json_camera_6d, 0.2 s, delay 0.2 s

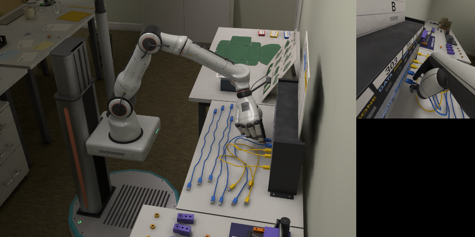R 366 86 1760, 43 80 41, -24 54 -81, 6, tips 20 47 176, 22 88 179, 9 62 92, -13 59 83, -32 58 75. Base. Camera 1144, -3 -83 -55
{"arm": {"position": [0.366, 0.086, 1.760], "rotation": [0.869, -0.253, -0.426, -0.240, 0.538, -0.808], "gripper": 0.006, "thumb": [0.020, 0.047, 0.176], "index": [0.022, 0.088, 0.179], "middle": [0.009, 0.062, 0.092], "ring": [-0.013, 0.059, 0.083], "little": [-0.032, 0.058, 0.075]}, "base": [0.000, 0.000, 0.000]}

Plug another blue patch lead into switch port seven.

{"arm": {"position": [0.362, 0.086, 1.762], "rotation": [0.835, -0.313, -0.452, -0.236, 0.538, -0.809], "gripper": 0.000, "thumb": [0.022, 0.055, 0.177], "index": [0.023, 0.077, 0.178], "middle": [0.008, 0.062, 0.106], "ring": [-0.014, 0.057, 0.094], "little": [-0.030, 0.056, 0.084]}, "base": [0.000, 0.000, 0.000]}
